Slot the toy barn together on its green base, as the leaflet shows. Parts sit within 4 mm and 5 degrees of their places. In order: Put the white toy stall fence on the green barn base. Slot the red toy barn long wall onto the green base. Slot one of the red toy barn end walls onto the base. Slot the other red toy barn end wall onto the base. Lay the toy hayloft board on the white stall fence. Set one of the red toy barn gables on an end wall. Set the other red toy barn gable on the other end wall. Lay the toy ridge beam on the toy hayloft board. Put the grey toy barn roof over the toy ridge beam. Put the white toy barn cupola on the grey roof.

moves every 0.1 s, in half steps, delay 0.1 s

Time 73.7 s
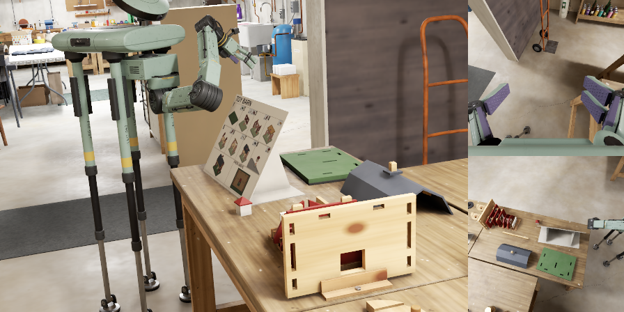C516 R510574880561569540552503415120e471590786

hold
R500496500
R500486500e500486500
R500478500e500478500
R500482500e501480502
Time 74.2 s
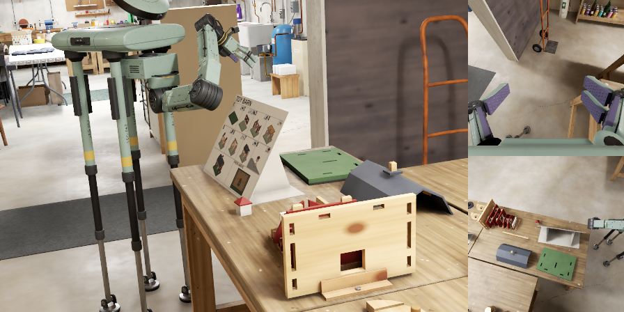C516 R510572880561569540552503415120e471589787

Re500494500
hold
hold
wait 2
B500499500
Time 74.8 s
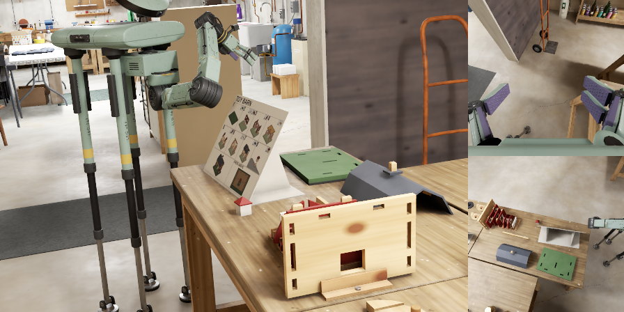C516 R510571880561569540552503415120e471587786

B501497501
B501495502
B502493502
B502491502
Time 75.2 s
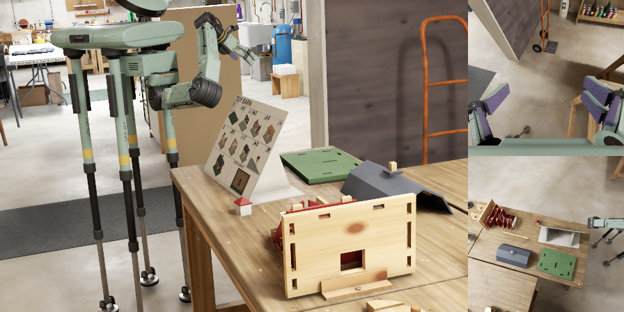C516 R510571879561569540553503415120e471587786

B502490502
B502488503
B503487504
B504485505
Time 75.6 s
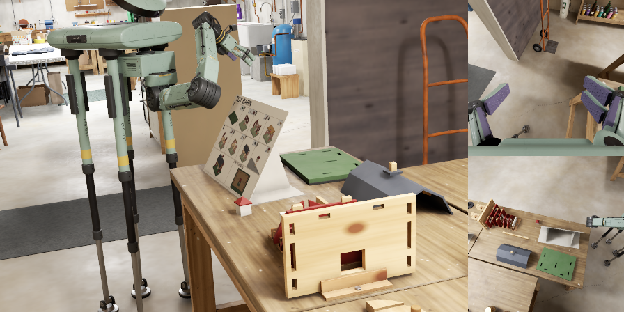C516 R508571876560569540553503415120e469587781

B504483504
B505481505
B505480505
B505479506
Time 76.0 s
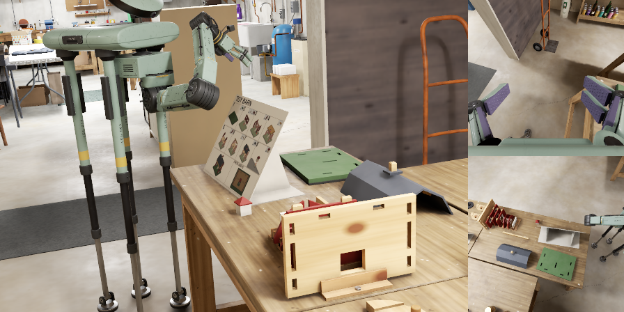C516 R505571870560569541555503416120e468587775

B505477506
B506475507
B506473507
B507472508
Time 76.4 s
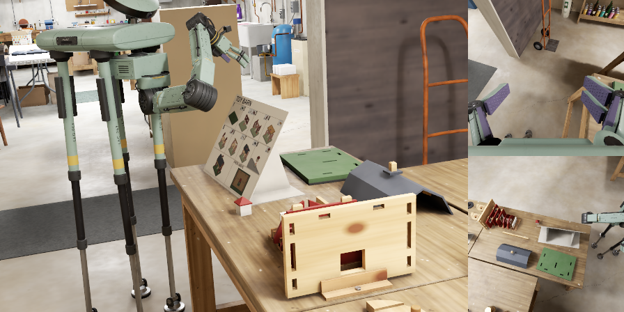C516 R501571863559569542556503417120e466587767

B507471508
B507469508
B507468508
B508467509
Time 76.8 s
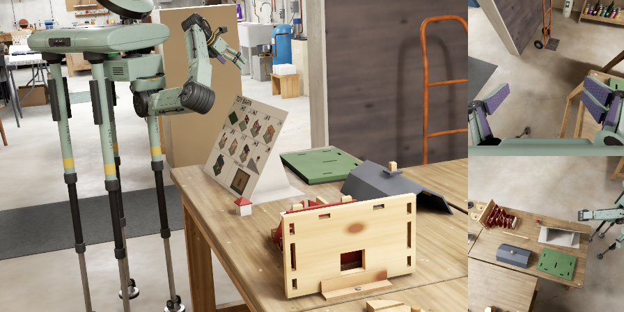C516 R497571855558569543558503418120e464587760

B509465510
B509464510
B509462510
B509462510
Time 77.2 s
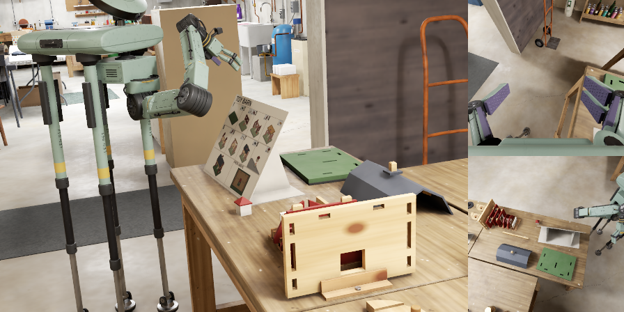C516 R492571843557569545560503420120e462587746

B509461511
B510460511
B510459511
B510458511
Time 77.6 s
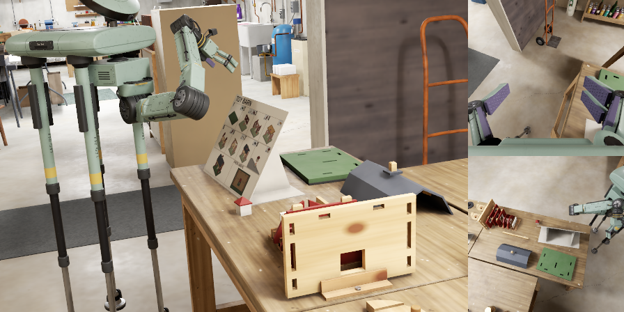C516 R487571832555569547563503422120e460587736

B510457512
B510457512
B511457512
B511455512
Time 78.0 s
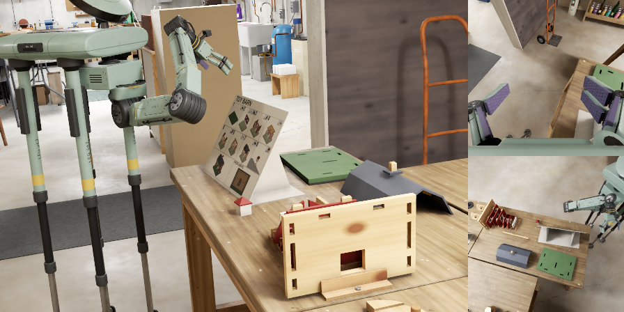C516 R482571817554569549566503425120e458587718

B511455512
B511455512
B511454513
B511453513
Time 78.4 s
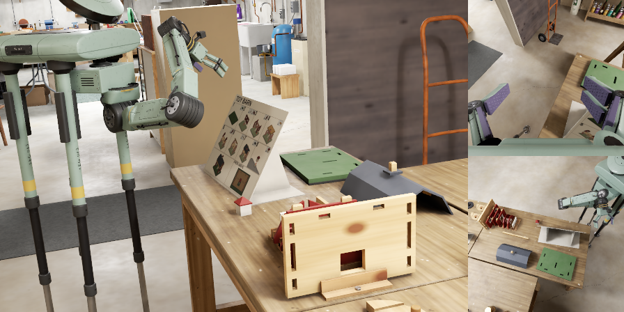C516 R477571804552569551568503427120e457587706

B511452513
B512452513
B512452513
B512453513
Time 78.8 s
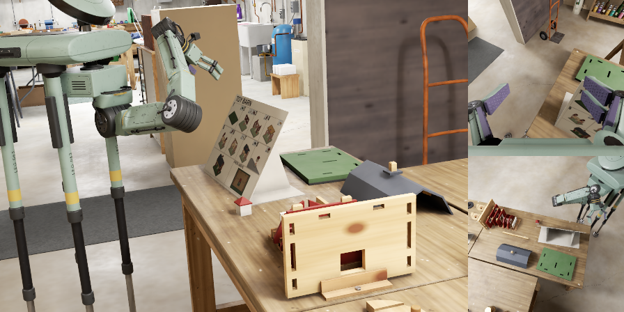C516 R473571789550569553571503429120e456587690

B512452513
B512452513
B511452513
B511452513
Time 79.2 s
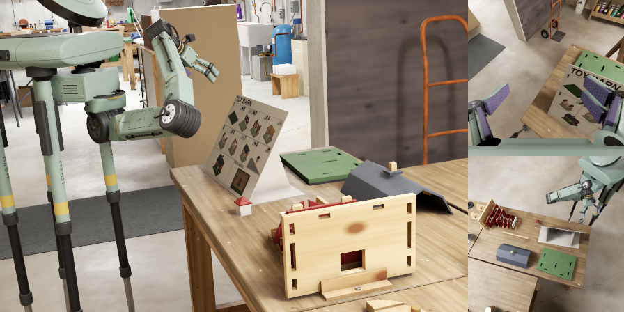C516 R469571773548569555573503432120e456587674

B511452513
B512453513
B512452513
B511452513
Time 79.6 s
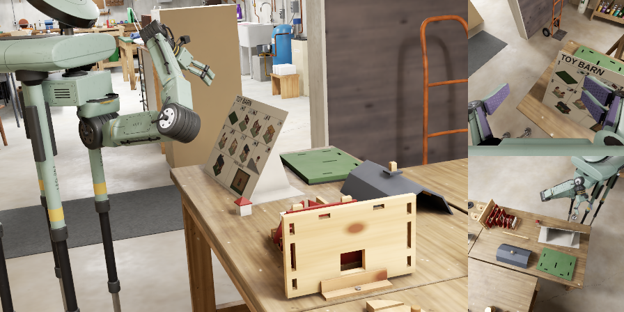C516 R465571755545569557576503435120e457587654

B511454512
B511454512
B511455512
B511455512
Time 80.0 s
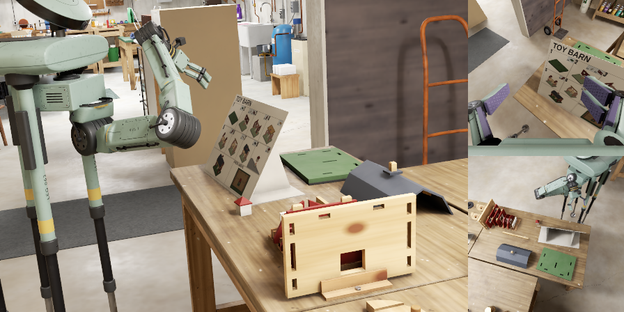C516 R463571742544569558578503438120e457587642

B511455512
B511456512
B510457512
B510457512
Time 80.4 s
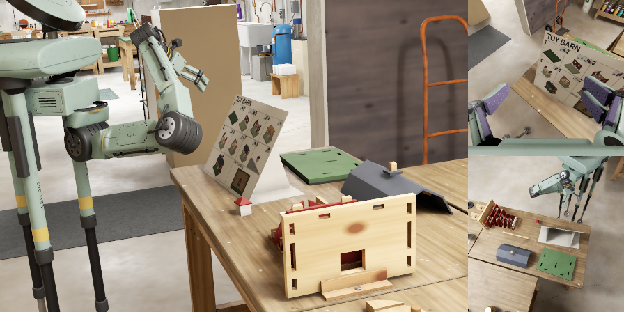C516 R461571727542569560580503441120e459587627

B510458511
B510460511
B509462511
B509461511
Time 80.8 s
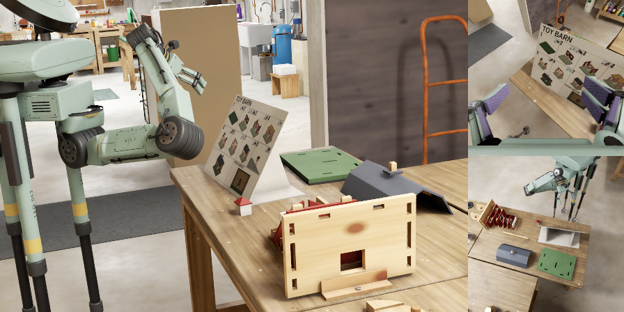C516 R459571712539569561583503444120e461587610

B509463510
B509464509
B509465509
B508466509
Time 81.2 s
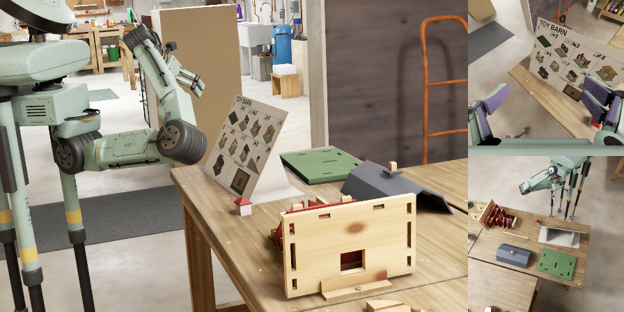C516 R458571701538569562584503446120e463587601

B508467509
B507468509
B507470508
B507471508
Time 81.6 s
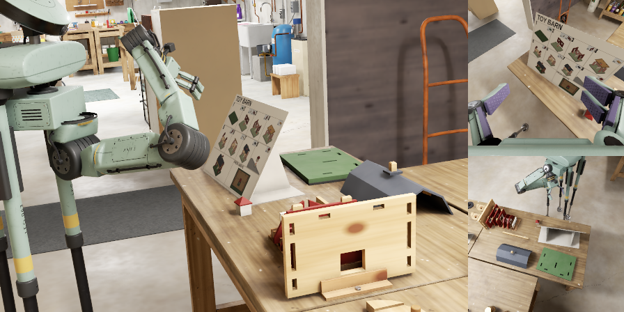C516 R458571690536569563585503448120e465587590

B507473507
B506475507
B505477507
B505478506
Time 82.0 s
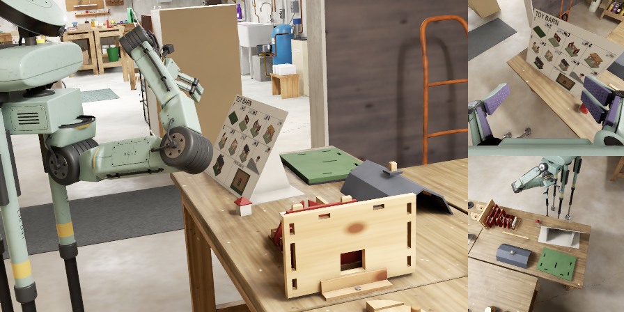C516 R457571680535569564587503450120e467587579

B505479505
B505481505
B504483505
B503485504
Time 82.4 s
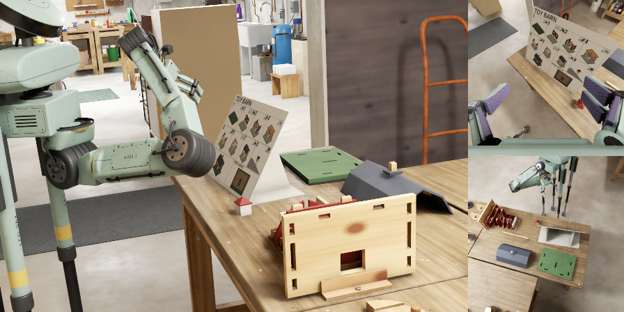C516 R458571674534569564587503451120e469587574

B503486504
B503487504
B503489503
B502491502
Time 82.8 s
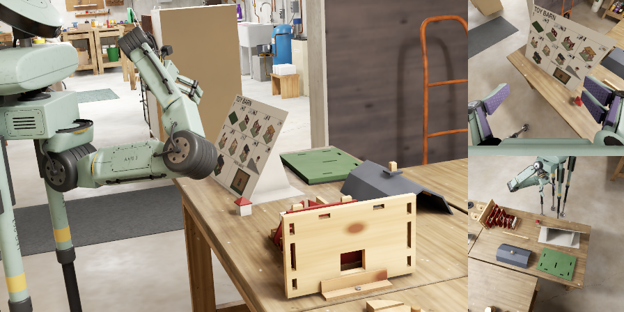C516 R457571669533569565588503452120e470587569

B502493502
B501495502
B501496501
hold
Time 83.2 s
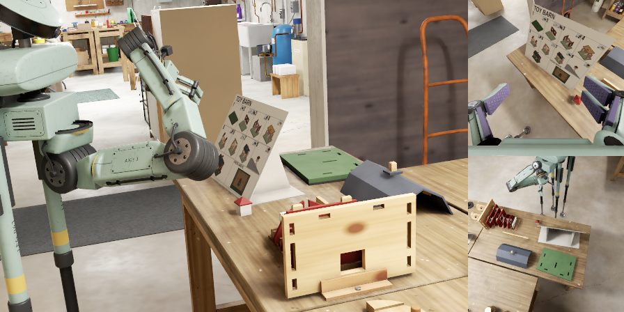C516 R458571668533569565588503453120e471587567

hold
hold
hold
hold
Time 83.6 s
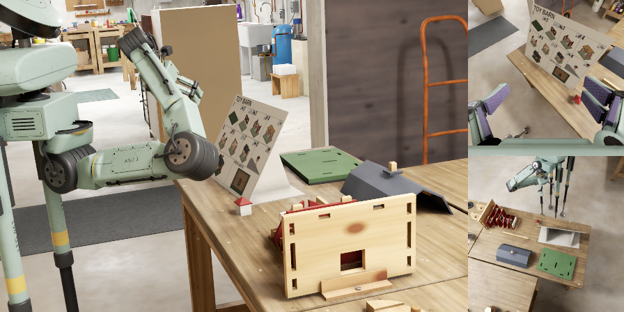C516 R458571667533569565588503453120e471587567

hold
R503500501
R506496504504504498500
R514494507507506497500
R522490511509510496500e493494488
R529486512512514493500e490490485
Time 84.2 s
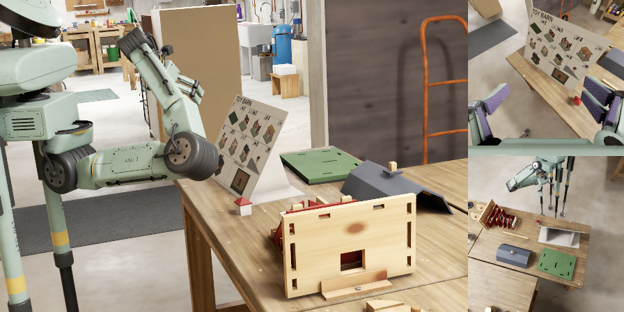C516 R459570668535567566587503451120e471587566

R534480514516516491500e489490483
R543478515520516490500e485494480
R550472516523518487500e484492476
R552468516524520484500e485490478
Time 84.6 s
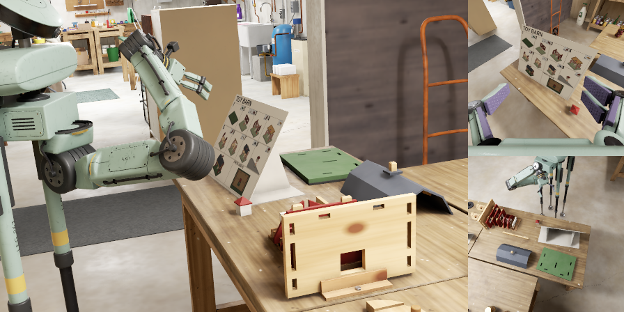C516 R466566671545557568581504442120e468585563

R555460514527520481500e480486471
R557456512529518475500e476488469
R557450507530516473500e474488467
R551444503531514470500e471488466
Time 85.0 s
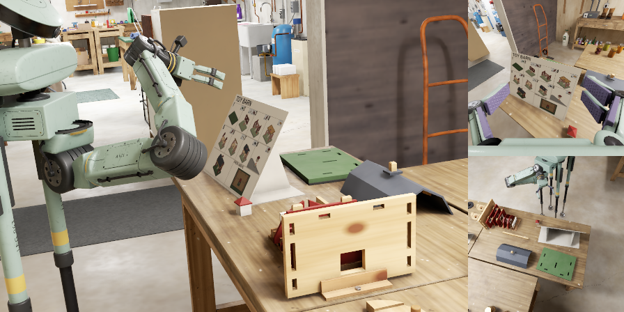C516 R479557674563534569573505431120e463581556

R545440499533512469500e469488467
R536436498534508467500e468486468
R526434496534502467500e464488465
R513434495532496468500e462486464
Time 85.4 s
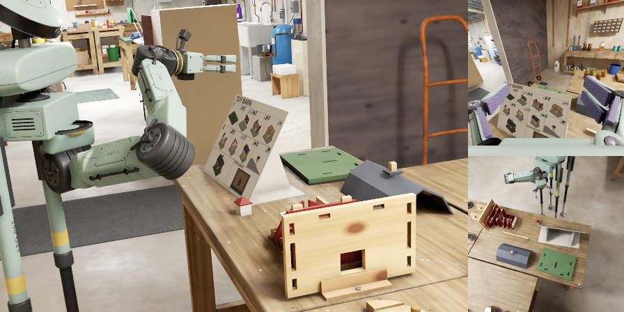C516 R488546675572507569568506427120e458579551

R500434494532490468500e462490464
R486436493530482468500e458492465
R474444495527476472500e457494463
R464456495521470477500e456494466
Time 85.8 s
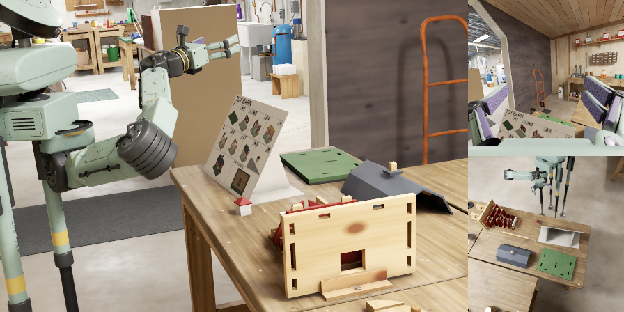C516 R488531673564472572576505435120e447575542

R458474498513466484500e455494469
R459494499504464490500e455494469
R461518501493464494500e454496471
R470542501480468499500e453494474
